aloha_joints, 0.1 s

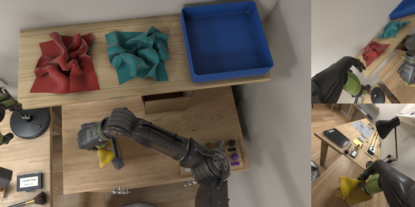R joints 62 22 -54 95 79 -80 -25, 466 3 157, 1 0 -100, 9 100 0, 3, tips 12 31 125, 24 47 125, 7 51 126, -10 43 56, -22 42 51. L joints 99 39 -53 106 71 -95 39, 501 135 442, 21 -3 -98, -92 34 -21, 48, tips 15 -15 124, 24 -78 125, 6 -78 125, -9 -41 66, -21 -39 60. Torso joints 469. Base. Camera 277 -144 1044, 31 -8 -95, -22 -98 1
[1.721, 0.680, -0.930, 1.843, 1.237, -1.655, 0.687, 0.50, 0.015, -0.015, 0.124, 0.024, -0.078, 0.125, 0.006, -0.078, 0.125, -0.009, -0.041, 0.066, -0.021, -0.039, 0.060, 1.075, 0.389, -0.947, 1.652, 1.378, -1.395, -0.434, 0.03, 0.012, 0.031, 0.125, 0.024, 0.047, 0.125, 0.007, 0.051, 0.126, -0.010, 0.043, 0.056, -0.022, 0.042, 0.051, 0.469, 0.000, 0.000, 0.000]

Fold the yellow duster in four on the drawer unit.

[1.721, 0.680, -0.930, 1.843, 1.237, -1.655, 0.687, 0.50, 0.015, -0.015, 0.124, 0.024, -0.079, 0.125, 0.007, -0.078, 0.126, -0.010, -0.041, 0.066, -0.021, -0.039, 0.059, 1.050, 0.393, -0.957, 1.647, 1.362, -1.374, -0.452, 0.00, 0.018, 0.067, 0.110, 0.018, 0.033, 0.117, 0.004, 0.035, 0.117, -0.010, 0.043, 0.056, -0.021, 0.041, 0.051, 0.469, 0.000, 0.000, 0.000]
